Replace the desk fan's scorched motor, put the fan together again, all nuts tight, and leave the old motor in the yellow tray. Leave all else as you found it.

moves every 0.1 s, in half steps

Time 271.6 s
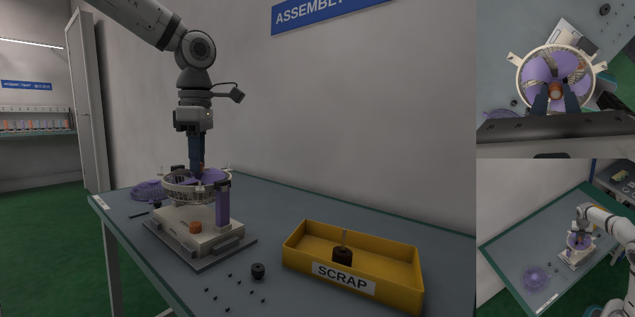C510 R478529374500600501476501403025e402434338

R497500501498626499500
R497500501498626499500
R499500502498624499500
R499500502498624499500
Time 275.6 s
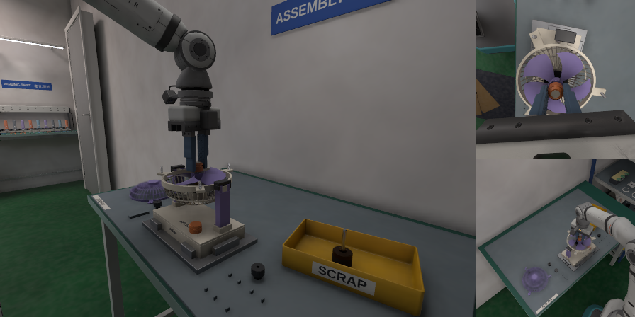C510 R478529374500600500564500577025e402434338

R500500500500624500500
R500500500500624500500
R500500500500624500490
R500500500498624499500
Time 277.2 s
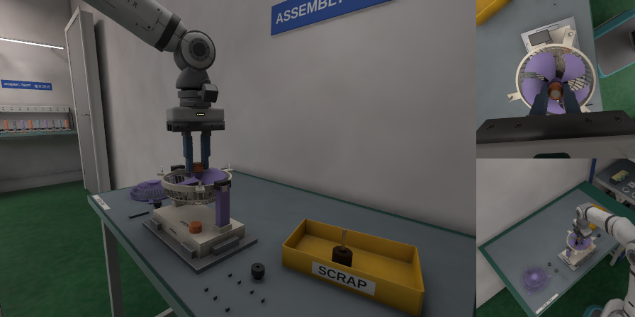C510 R478529374500600501409501458024e402434338

R498500499497624501500
R498500499498626499500
R499500502500626500500
R499500502500624500500
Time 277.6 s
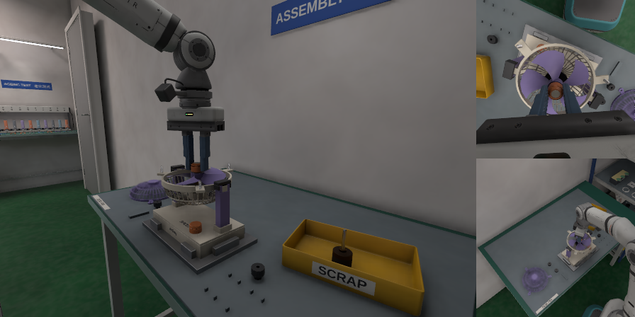C510 R478529374501600500411500546024e401434338

R500500500500608500510
R500500500500524500508
R500500500499434502500
R500500500499386502500
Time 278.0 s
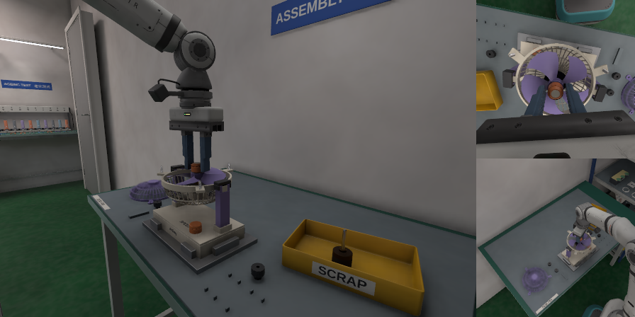C510 R478529374500600500410500545034e402434338

R500500500500376500500
R500500500502376501500
R500498500502376501500
R500500500500376500500
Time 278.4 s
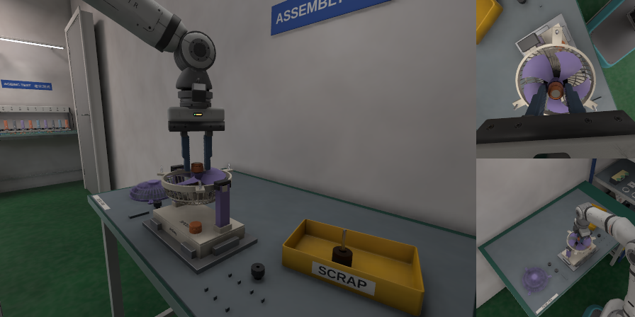C510 R478529374500600500409500458032e402434338

R498500499500376500500
R500500500499376502500
R500500500499376502500
R500500500502376501500
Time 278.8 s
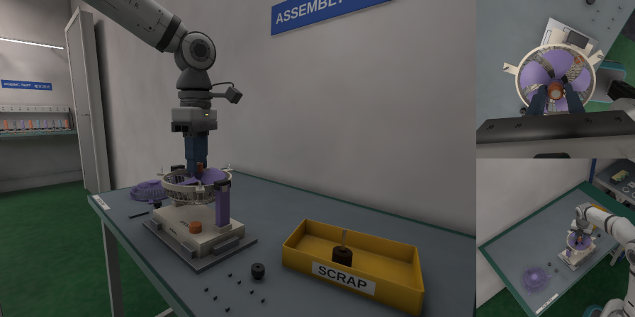C510 R478529374500600500477500403032e402434338

R500498500502376501500
R500498500500376500500
R500500500500374500500
R498500499500376500500
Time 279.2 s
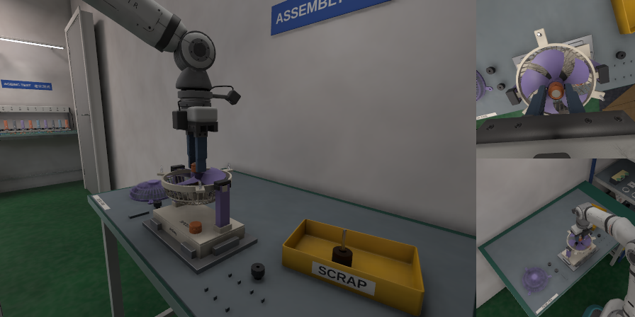C510 R478529374500600500562500421032e402434338

R500500500499376502500
R500500500499376502500
R500500500500376500500
R501500498502376501500
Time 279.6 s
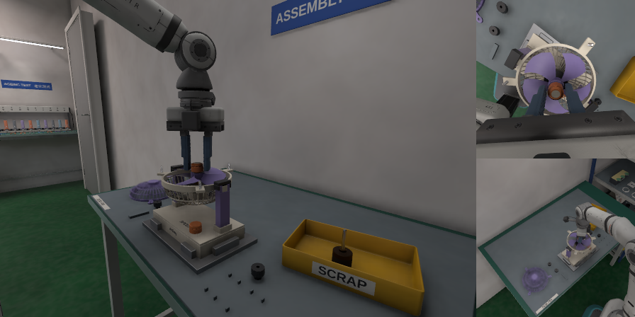C510 R478529374500600500600500499032e402434338

R500500500502376501500
R500500500500376500500
R500498500500376500500
R500498500500376500500
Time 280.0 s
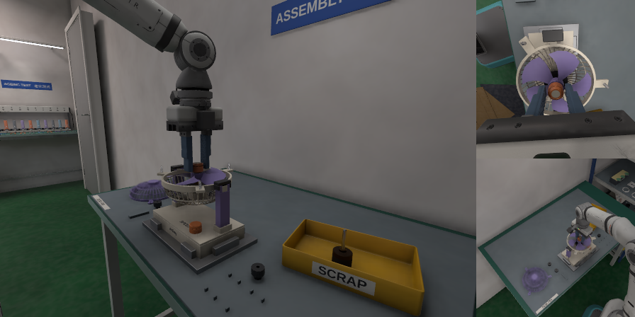C510 R478529374500600500563500578032e402434338

R500500500500384500500
R498500499500424500500
hold
hold
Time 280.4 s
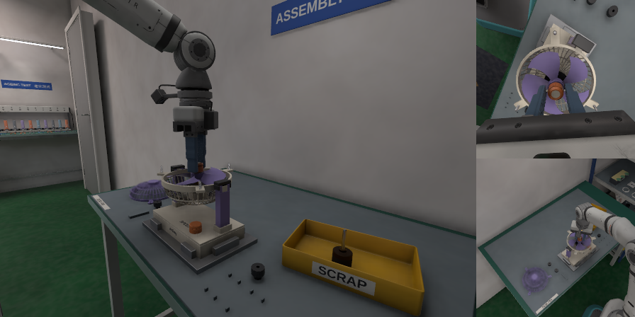C510 R478529374500600500523500597032e402434338

hold
R500500500500550500484
R500500500500600500500
R500500500500622500500
